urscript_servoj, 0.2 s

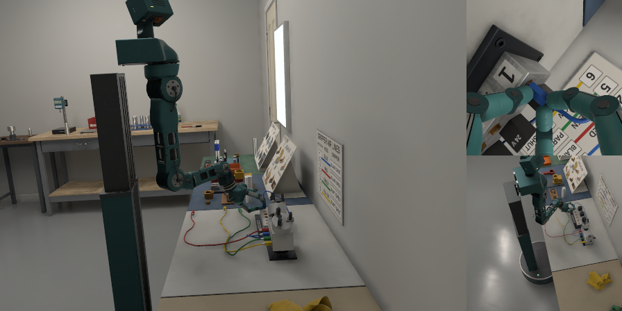R joints -38 -7 101 -16 -76 35, 456 156 76, 89 3 -45, 44 9 89, 13, tips 0 -23 152, 10 6 148, -8 5 149. Torso joints 770. Base. Camera 158 -1512 646, 10 97 -20, 99 -12 -6
servoj([-0.6598, -0.1288, 1.7613, -0.2847, -1.3307, 0.6078])
rq_move(233)
set_thumb([0.000, -0.023, 0.152])
set_index([0.010, 0.006, 0.148])
set_middle([-0.008, 0.005, 0.149])
set_torso([0.770])
set_base([0.000, 0.000, 0.0000])

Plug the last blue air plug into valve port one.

servoj([-0.6646, -0.1240, 1.7053, -0.2888, -1.2875, 0.6249])
rq_move(255)
set_thumb([0.000, -0.020, 0.151])
set_index([-0.002, -0.001, 0.140])
set_middle([0.000, 0.000, 0.144])
